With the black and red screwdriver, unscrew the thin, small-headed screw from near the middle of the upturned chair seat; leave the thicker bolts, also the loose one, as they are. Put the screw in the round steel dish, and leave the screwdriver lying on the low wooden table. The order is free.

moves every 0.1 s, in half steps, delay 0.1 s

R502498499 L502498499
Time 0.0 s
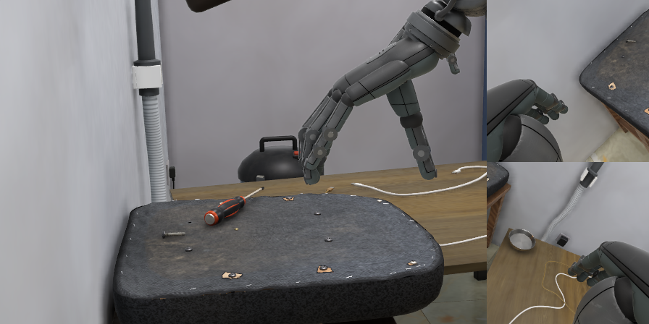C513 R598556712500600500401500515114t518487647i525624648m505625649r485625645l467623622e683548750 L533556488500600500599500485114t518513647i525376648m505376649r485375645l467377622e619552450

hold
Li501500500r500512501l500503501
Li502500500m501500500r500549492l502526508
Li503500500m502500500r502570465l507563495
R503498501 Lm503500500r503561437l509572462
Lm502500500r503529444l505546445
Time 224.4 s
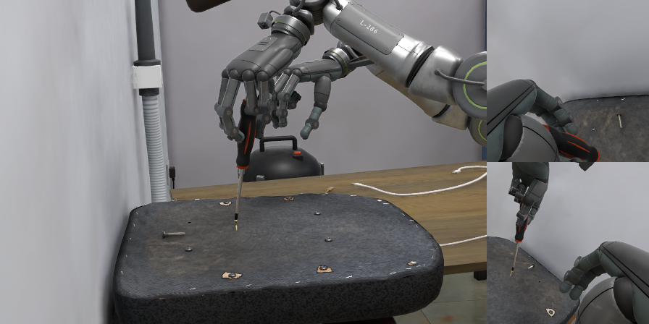C513 R518571635467587464422453458044t518524648i528586649m508586649r488548579l474547571e627578675 L495560574492600497579509560030t516468647i528422648m508420649r488449567l474450561e590545554

L475490497494618500500t501501500r500502505l500501502
L478488505494614502500i500499500r500501504l501502506
L482490509496608501500t502501501i500499501
L485490510498602501500i500499501m499500500r500500502
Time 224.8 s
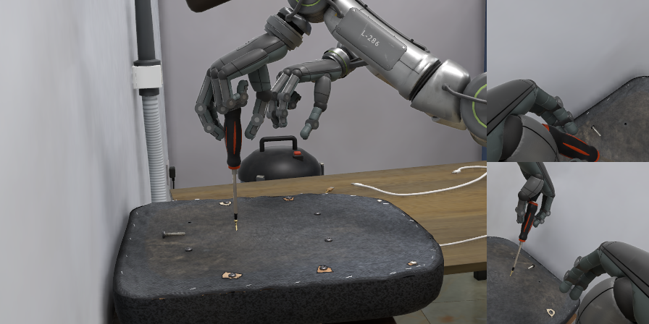C513 R518571635467587464422453458044t518524648i528586649m508586649r488548579l474547571e627578675 L490559573492600498600508496031t516469647i528421648m508419649r488451571l474452563e588548540

L489492511499596503500r500500502l501500502
L491494510500588504500i500499500r500500502l501500502
L496494506501560504500t500501500r500500502
L499496503r500500502l500500502
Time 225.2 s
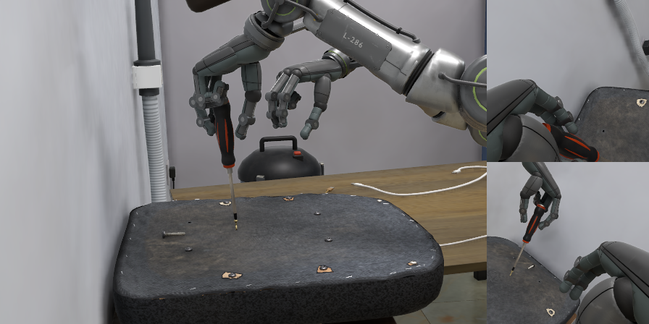C513 R518571635467587464422453458044t518524648i528586649m508586649r488548579l474547571e627578675 L488559575491600500580508441033t518470648i529419649m507419649r488451574l475453568e585541531

L503496501r500500502l500500502
Lr500500502
Lr500500502
L504498499500500500500t500498500i500501500m500501500r500501503
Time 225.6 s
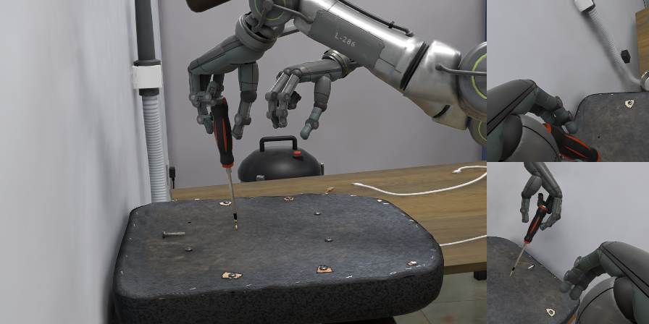C513 R518571635467587464422453458044t518524648i528586649m508586649r488548579l474547571e627578675 L487558576490599502572509431034t518470648i529419649m507419649r488451576l474453570e584538530

Lt500494500i500505500m500505500r500501502
Lt500491500i500508500m500508500
Lt500495500i500505500m500505500
Lt500501500i500505500m501500500
L503498501t501495499i499502500m500503499
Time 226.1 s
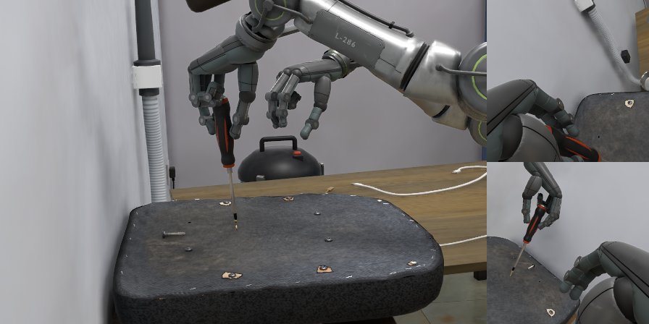C513 R518571635467587464422453458044t518524648i528586649m508586649r488548579l474547571e627578675 L487558576490599502572509431023t518465649i529425649m507423650r488452579l475453570e584538530

Lt502484495i499506498m500508497r500500497l500500498
Lt502474491i498510496m499512495r500500496l501500497
Lt502480494i499508497m499510496
L504500499t501482495r500500496l501499497
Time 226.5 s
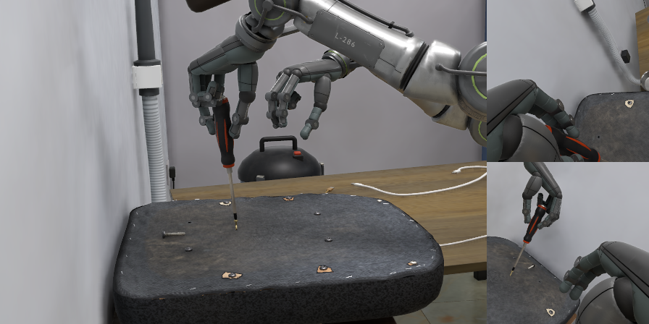C513 R518571635467587464422453458044t518524648i528586649m508586649r488548579l474547571e627578675 L487558576490599502572509431020t518463648i528427649m508424649r488452576l474453569e584537530

L504502499500494500500l501499497
L507504495502470499500r500500497
L510508492504442499500r500499497l500499497
L513508488504420499500t502480494i498508498m500511496r500499497
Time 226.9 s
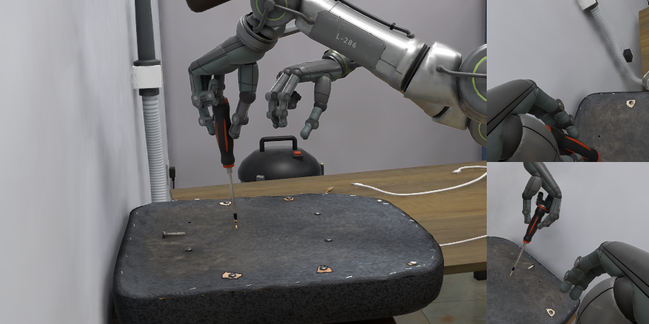C513 R518571635467587464422453458044t518524648i528586649m508586649r488548579l474547571e627578675 L487559575490599502575509435020t517463648i528427649m507424649r488452572l475452565e584539530

L515508490504408499500t504477492i498509497m500512495r500499497l500500497
L517508489506400498500t505474491i498510497m500514495r500499497l500499497
L522508491506392498500t506474491
L527508493506384498500r499499498
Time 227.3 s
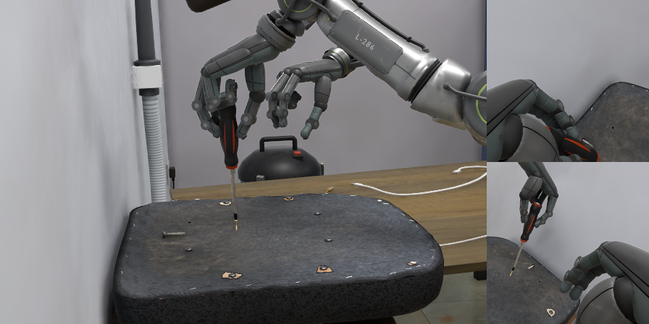C513 R518571635467587464422453458044t518524648i528586649m508586649r488548579l474547571e627578675 L490559574491600501598509480019t515463648i528429648m507424649r489451569l475452562e588548536

L530508499504382500500i498509497r499499498
L532510504503380501500
L530508510501394502500
L524508512498416501500
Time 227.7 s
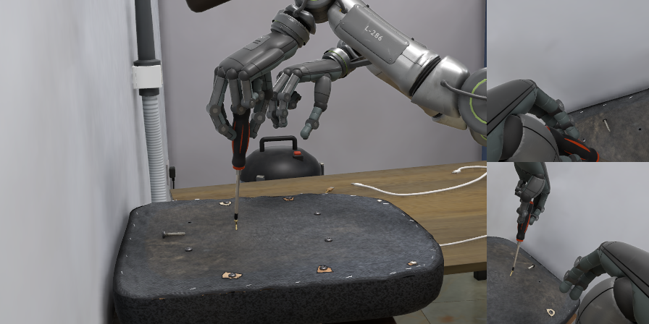C513 R518571635467587464422453458044t518524648i528586649m508586649r488548579l474547571e627578675 L494559573491600500588508548019t515463648i528429648m508424649r488450567l474451561e590547549

L517508510498440501500
L512508508499452498500
L512508508499456498500t507474491r500499499
L512508508499456498500
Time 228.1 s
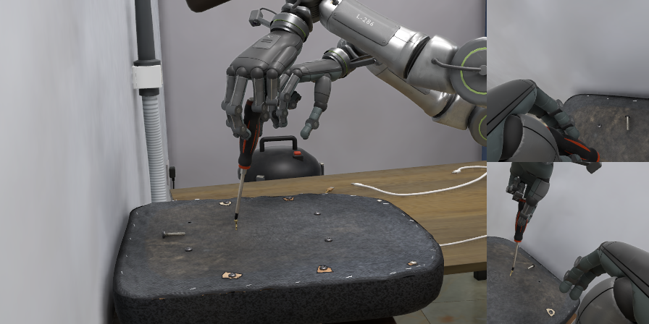C513 R518571635467587464422453458044t518524648i528586649m508586649r488548579l474547571e627578675 L497559575490599496560509580019t516463648i528429648m508424649r488450567l474451561e590537559

L511508506499464498500
L510508503499478498500
L507508497499490498500
hold
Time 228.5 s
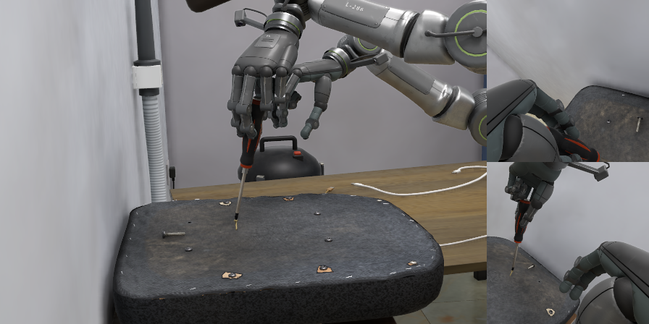C513 R518571635467587464422453458044t518524648i528586649m508586649r488548579l474547571e627578675 L498559576491599494541509591019t516463648i528428648m508424649r488449567l474451560e590525564

L505506496
hold
hold
Lt508474491m499514494
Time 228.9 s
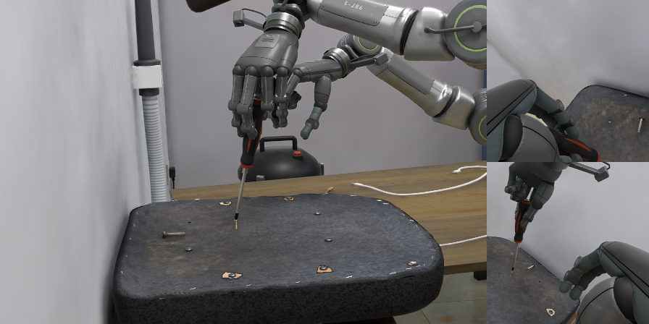C513 R518571635467587464422453458044t518524648i528586649m508586649r488548579l474547571e627578675 L498559576491599494540509591019t516463648i528428648m508424649r488449567l474451560e590524565

L505508496499506498500t504485496i499505498m499508497
L501508493499518498500t500499500i500501500m500501500
L500506489499532498500t500501500i500499500m500499500
L497506486499540498500
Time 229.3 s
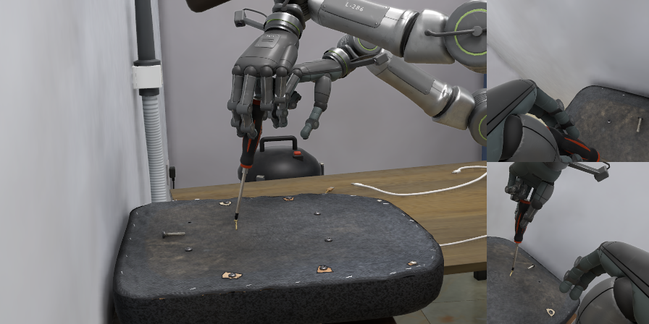C513 R518571635467587464422453458044t518524648i528586649m508586649r488548579l474547571e627578675 L498559576491599494543509590020t516463648i528428648m507424649r488449567l474451560e590527564

L496506484499542496500t500501500i500499500m500499500
L497504486499542498500i500499500m500499500
L495502487499550498500t499504500i500496500m500495500
L487498488499572496500t500506500i499493500m500494500r500503503l500502504
